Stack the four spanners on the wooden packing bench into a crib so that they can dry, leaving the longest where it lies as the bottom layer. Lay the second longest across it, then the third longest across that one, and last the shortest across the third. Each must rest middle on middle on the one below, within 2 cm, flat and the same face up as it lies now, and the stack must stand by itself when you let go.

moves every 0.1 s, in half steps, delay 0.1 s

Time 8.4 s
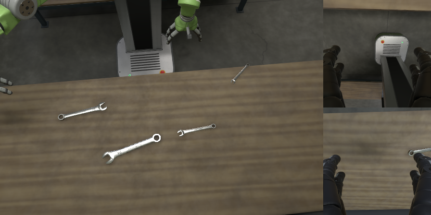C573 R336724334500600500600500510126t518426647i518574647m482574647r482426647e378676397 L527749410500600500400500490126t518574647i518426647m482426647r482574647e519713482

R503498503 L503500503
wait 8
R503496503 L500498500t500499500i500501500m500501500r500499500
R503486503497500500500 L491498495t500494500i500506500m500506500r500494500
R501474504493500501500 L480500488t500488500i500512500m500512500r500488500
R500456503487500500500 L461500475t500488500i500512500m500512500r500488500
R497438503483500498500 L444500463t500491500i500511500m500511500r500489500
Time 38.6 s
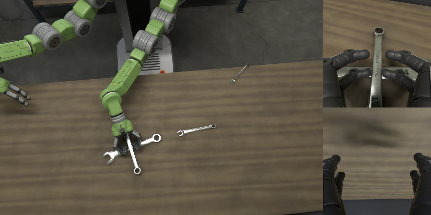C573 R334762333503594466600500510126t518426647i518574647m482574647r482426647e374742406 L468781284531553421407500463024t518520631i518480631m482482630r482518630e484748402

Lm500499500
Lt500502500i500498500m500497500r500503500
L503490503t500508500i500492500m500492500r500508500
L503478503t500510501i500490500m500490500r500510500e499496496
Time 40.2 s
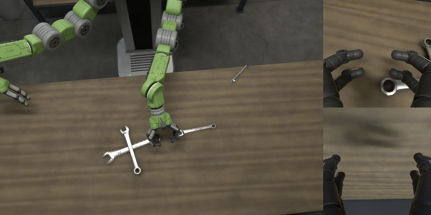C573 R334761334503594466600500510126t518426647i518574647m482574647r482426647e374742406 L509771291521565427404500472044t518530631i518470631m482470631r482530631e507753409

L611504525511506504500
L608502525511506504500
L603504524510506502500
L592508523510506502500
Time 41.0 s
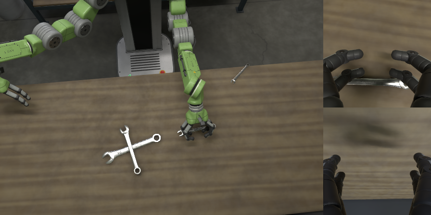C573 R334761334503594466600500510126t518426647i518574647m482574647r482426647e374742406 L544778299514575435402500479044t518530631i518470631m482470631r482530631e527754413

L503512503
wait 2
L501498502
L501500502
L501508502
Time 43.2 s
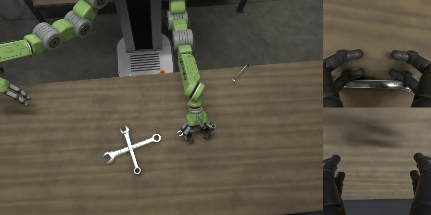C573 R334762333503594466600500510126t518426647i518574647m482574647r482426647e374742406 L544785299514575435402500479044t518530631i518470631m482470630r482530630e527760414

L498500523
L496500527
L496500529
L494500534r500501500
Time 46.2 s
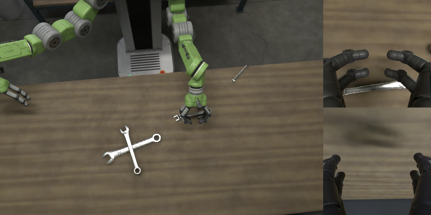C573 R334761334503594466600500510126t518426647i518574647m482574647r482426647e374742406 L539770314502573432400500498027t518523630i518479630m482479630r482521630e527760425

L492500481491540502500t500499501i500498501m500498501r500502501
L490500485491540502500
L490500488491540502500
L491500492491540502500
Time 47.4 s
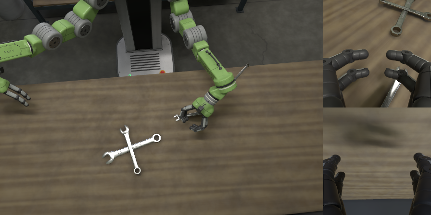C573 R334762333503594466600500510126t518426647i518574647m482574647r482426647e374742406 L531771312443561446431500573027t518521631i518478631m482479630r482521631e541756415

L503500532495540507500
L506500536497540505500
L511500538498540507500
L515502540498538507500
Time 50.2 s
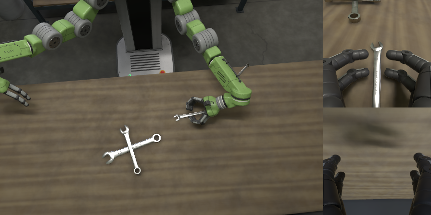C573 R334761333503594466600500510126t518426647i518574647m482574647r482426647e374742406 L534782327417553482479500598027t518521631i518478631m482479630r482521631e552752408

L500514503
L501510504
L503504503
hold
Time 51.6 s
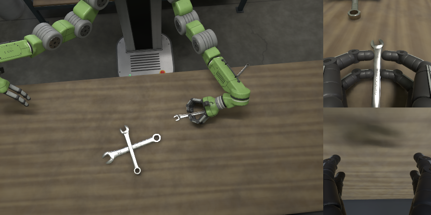C573 R334761333503594466600500510126t518426647i518574647m482574647r482426647e374742406 L534783327418553481478500598003t518511626i518492625m482487628r482513628e552754408

Lt500503506i500495508
Lt500506505i500495506m500500502r500500502
Lt500498500i500504499m500507498r500493498
Lt500490493i500516489m500518490r500481490
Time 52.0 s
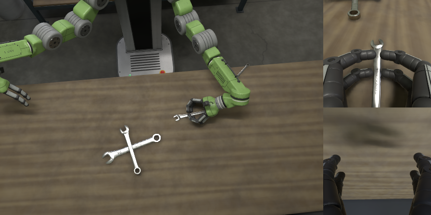C573 R334761334503594466600500510126t518426647i518574647m482574647r482426647e374742406 L534783327418553481478500598005t518512630i518490630m482486630r482515630e552754408

Lt500498501i500499501m500502501r500501501
Lt500498500i500502500m500507497r500493497
Lt500502502i500497502m500502499r500498499
Lt500502501i500496502m500502500r500497500
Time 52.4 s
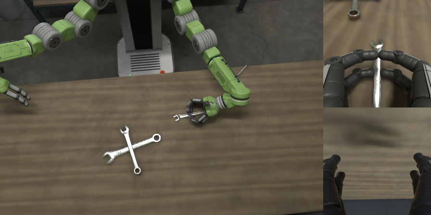C573 R334761334503594466600500510126t518426647i518574647m482574647r482426647e374742406 L534783327418553481478500598000t518508629i518494628m482488630r482513630e552754408

Lt500502501i500495502r500496500
hold
Lm500503500r500496500
Lr500495499
Lm500504499
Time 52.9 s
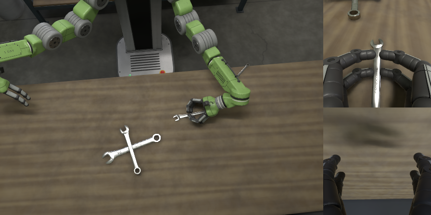C573 R334761334503594466600500510126t518426647i518574647m482574647r482426647e374742406 L534783327418553481478500598005t518510630i518490630m482487632r482512632e552754408

Lr500495498
Lm500505498
L501498502r500494497
L501496502m500506497
L500492503
L500488503500500500500r500493496
L500486503m500507496
L501484504
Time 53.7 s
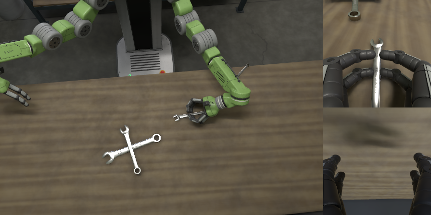C573 R334761333503594466600500510126t518426647i518574647m482574647r482426647e374742406 L534782327418554481478500598005t518511630i518490630m482487632r482512632e552753408

L501482504m500508495
L501480502r500492495
L501478502
L500480503m500509495
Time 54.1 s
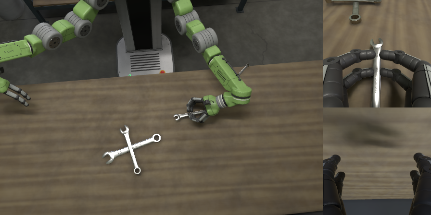C573 R334761334503594466600500510126t518426647i518574647m482574647r482426647e374742406 L534779327418554481478500597005t518511630i518490630m482488632r482512632e552751408

L501486504r500491494
hold
Lm500510494
Lr500490493
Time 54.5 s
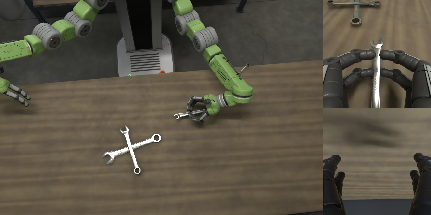C573 R334761334503594466600500510126t518426647i518574647m482574647r482426647e374742406 L534776327418554481478500598005t518511630i518490630m482487632r482512632e552750408

L501496502t500502500i500498500m500509494r500492493
L500488503
L496480501m500509493
L481472492500498500500
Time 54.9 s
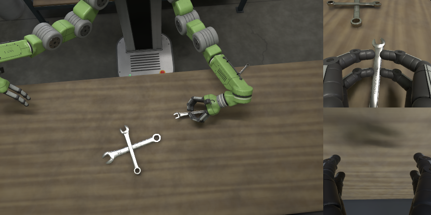C573 R334761333503594466600500510126t518426647i518574647m482574647r482426647e374742406 L534775327418553481478500598008t518512630i518488630m482488631r482513630e552749408

L462470479500494500500
L439478467500492500500r500491495
L423490457500488500500
L411496452498486501500
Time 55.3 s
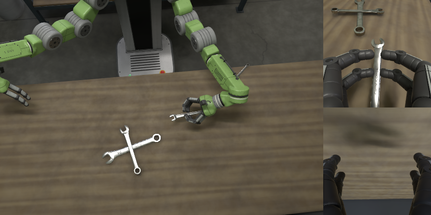C573 R334761334503594466600500510126t518426647i518574647m482574647r482426647e374742406 L527771323418554479475499597009t518512630i518488630m482488630r482513630e548748406

L408498449497486500500
L408498449497486500500
L408496449498486501500
L408498449500484500500r500490496
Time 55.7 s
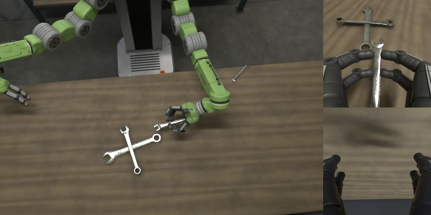C573 R334762333503594466600500510126t518426647i518574647m482574647r482426647e374742406 L508771311420554472466500594009t518512630i518488630m482488630r482513630e538751403

L408498449500484500500
L408498449498484501500
L407496447497484500500
L410498447497484500500
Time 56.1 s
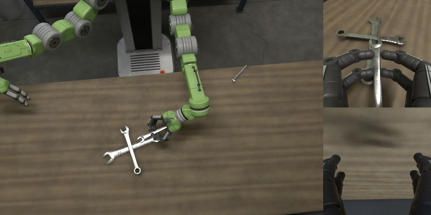C573 R334762333503594466600500510126t518426647i518574647m482574647r482426647e374743406 L489771300423553465457499591009t518512630i518488630m482488630r482513631e528751398

L412498450497484500500m500508495
L422500456498486501500r500490494
L431502461498488501500
L451514473497490500500m500509496
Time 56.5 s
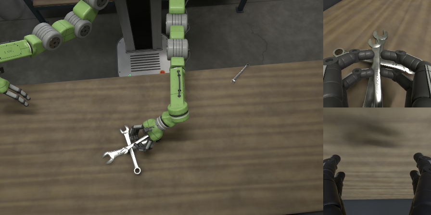C573 R333762333503594466600500510126t518426647i518574647m482574647r482426647e374743406 L471771289427553457449499586009t518512630i518488630m482488630r482513631e518747393

L470524483499492498500
L486526493
L497518500
hold
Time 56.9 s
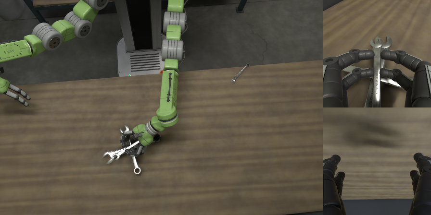C573 R334762333503594466600500510126t518426647i518574647m482574647r482426647e374742406 L463775284429553454445500584009t518513630i518488630m482488631r482513631e514746391

hold
Lr500490493
hold
Lm500509495
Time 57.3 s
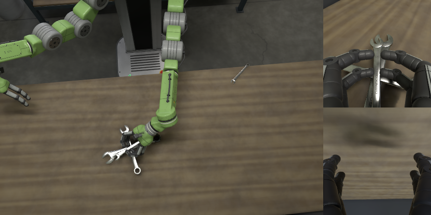C573 R334762333503594466600500510126t518426647i518574647m482574647r482426647e374742406 L463776284429553453445500583009t518512630i518488630m482487631r482513631e513747391

Lr500490494
Le499534498
L504498507
hold
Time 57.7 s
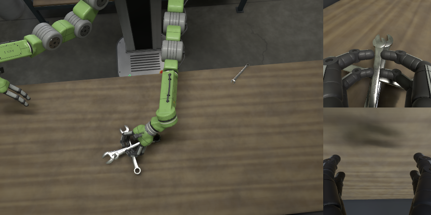C573 R334762333503594466600500510126t518426647i518574647m482574647r482426647e374742406 L463776284429553453445500583009t518512630i518488630m482487631r482512630e513747391

Lm500510494r500490495
hold
hold
hold
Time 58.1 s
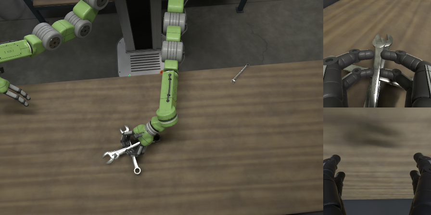C573 R334762333503594466600500510126t518426647i518574647m482574647r482426647e374742406 L463777285429553453445500583009t518513630i518488630m482487631r482512630e514749391

Li500499500m500509493r500491495
L501500504t500502500i500498500m500508493r500493495
L501504504
L501508504
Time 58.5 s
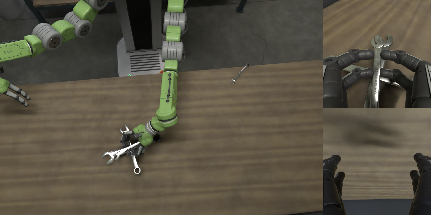C573 R334762333503594466600500510126t518426647i518574647m482574647r482426647e374742406 L463777284429553453445500583011t518513630i518487630m482487630r482512630e514749391

L504510505m500507495r500493495
L504508505m500506496r500493496
L502504506
L501502504m500506497r500494496
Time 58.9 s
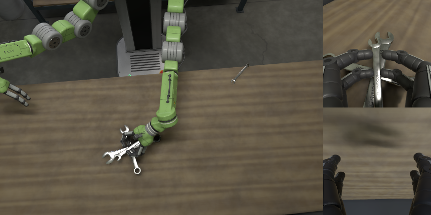C573 R334762333503594466600500510126t518426647i518574647m482574647r482426647e374742406 L463779284429553454445500583012t518514630i518486630m482487629r482513630e514750391

Le499524498
Lm500505498e499524498
hold
L502498506m500505499r500495497
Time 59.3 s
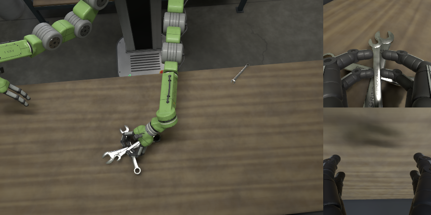C573 R334762333503594466600500510126t518426647i518574647m482574647r482426647e374742406 L463780284429553453445500583012t518514630i518486630m482487629r482513630e514753391

hold
Lm500505498
Lt500502500i500498500m500502498r500498498
Lt500503500i500497500m500500498r500500498
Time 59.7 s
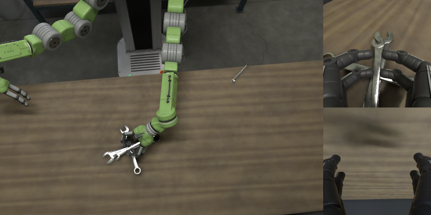C573 R334762333503594466600500510126t518426647i518574647m482574647r482426647e374742406 L463780285429553453445500583012t518514630i518486630m482487630r482513629e514753391

Li500497500m500499498r500501498
Lm500498499r500502499
Lm500497501r500503501
Lm500496502r500504502
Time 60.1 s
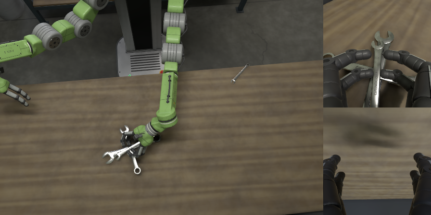C573 R334762333503594466600500510126t518426647i518574647m482574647r482426647e374742406 L463780285429553453445500583018t518517630i518483630m482486628r482514628e514753391

Lr500503502
Lr500502502
hold
hold
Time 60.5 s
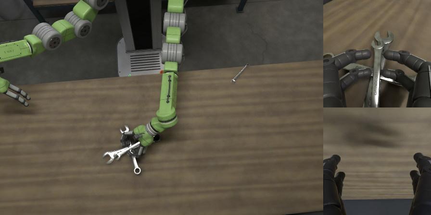C573 R334762333503594466600500510126t518426647i518574647m482574647r482426647e374742406 L463780285429553453445500583019t518517630i518483630m482483630r482517630e514753391

hold
L501488504t500501500i500498500m500498500r500501500
L502476506t500502500i500497500m500497500r500502500
L508458509
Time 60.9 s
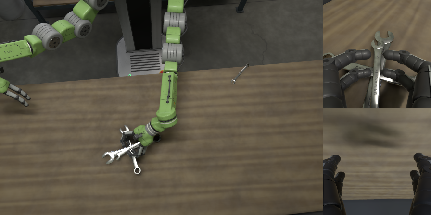C573 R334762333503594466600500510126t518426647i518574647m482574647r482426647e374742406 L463779285429553453445500583019t518518630i518483630m482482630r482518631e514753391

L518452516t500502500r500502500
L541456531500498500500
L566474549502496499500
L584488561502496499500
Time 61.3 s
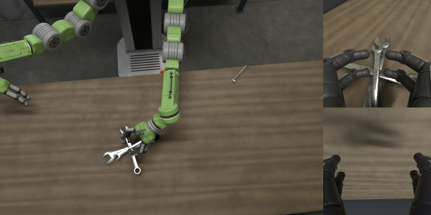C573 R333762333503594466600500510126t518426647i518574647m482574647r482426647e374742406 L467771287430553453444500583024t518520630i518480631m482480630r482520631e515753393

L590496566500496500500
L592502567500496500500
L594502567503496500500
Re500498497 L594502567503498500500e542538538
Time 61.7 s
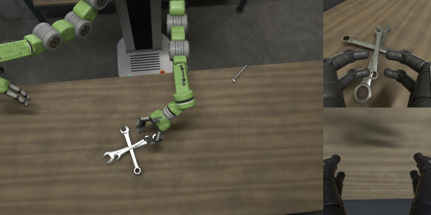C573 R334761334503594466600500510126t518426647i518574647m482574647r482426647e374742406 L484769299432554450441501581024t518520630i518480631m482480630r482520631e523765403

L593502566502498499500
L593504566502498499500
L593500566502496499500
L594502567504496499500
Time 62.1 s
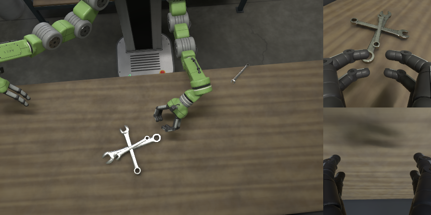C573 R334761333503594466600500510126t518426647i518574647m482574647r482426647e374742406 L506770314435554448438501578024t518520630i518480631m482480630r482520631e534774414

L594502567504496499500
L594502567
L593502566502498499500
L593502566502496499500
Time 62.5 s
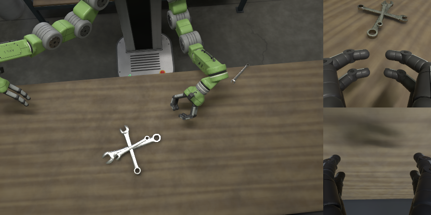C573 R334761334503594466600500510126t518426647i518574647m482574647r482426647e374742406 L522770326437556446435500576024t518520630i518480631m482480630r482520631e539776421

L593502566502496499500
L594502567503496500500
L594502567503496500500
L594502567502496499500
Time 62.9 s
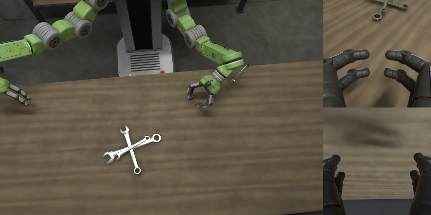C573 R334761334503594466600500510126t518426647i518574647m482574647r482426647e374742406 L543770341439556444432500574024t518520630i518480631m482480630r482520631e547776432

L594504567502496499500
L593502566502496499500
L592502567503496500500
L592502567502496499500
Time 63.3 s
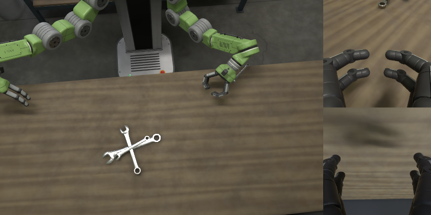C573 R334761334503594466600500510126t518426647i518574647m482574647r482426647e374742406 L560771352441557442430500572024t518520630i518480631m482480630r482520631e552774438

L594502567502496499500
L594502567502496499500
L593502566502496499500e540474524
L588504562502496499500
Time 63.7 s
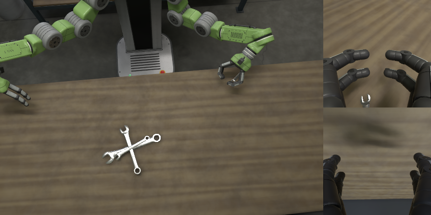C573 R334761334503594466600500510126t518426647i518574647m482574647r482426647e374742406 L579771366444558441428500569024t518520630i518480631m482480630r482520631e559769444

L580506559502496499500
L562516547
L544528534502498499500e516492513
L524532519e506504508
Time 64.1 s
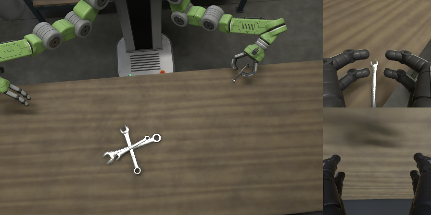C573 R334761334503594466600500510126t518426647i518574647m482574647r482426647e374742406 L596774378445558440426500568024t518520630i518480631m482480630r482520631e566764449

L509524508500498500500e500510503
L500514503
L498504501
hold
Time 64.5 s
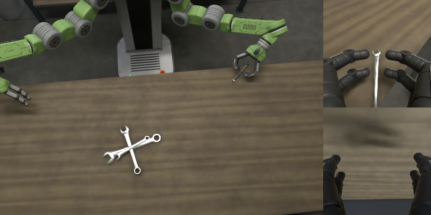C573 R334761334503594466600500510126t518426647i518574647m482574647r482426647e374742406 L598778379446558440426500567024t518520630i518480631m482480630r482520631e566766450

hold
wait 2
L499500498
hold
hold
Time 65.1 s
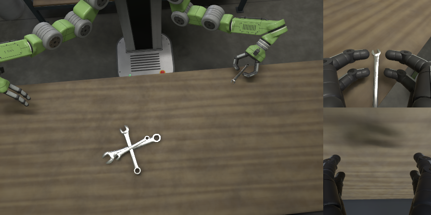C573 R334761334503594466600500510126t518426647i518574647m482574647r482426647e374742406 L598779379446559440426500567024t518520630i518480631m482480630r482520631e566766450

hold
L500506503
L503514503
L503520503500498500500
L503522503
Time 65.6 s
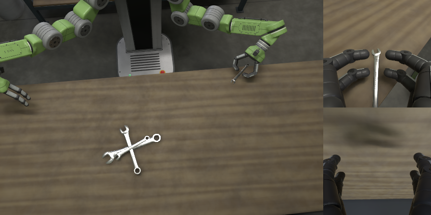C573 R334761334503594466600500510126t518426647i518574647m482574647r482426647e374742406 L598780379446559440426500567024t518520630i518480631m482480630r482520631e566768450

L501520502
L501514502
L500510503
L500506503
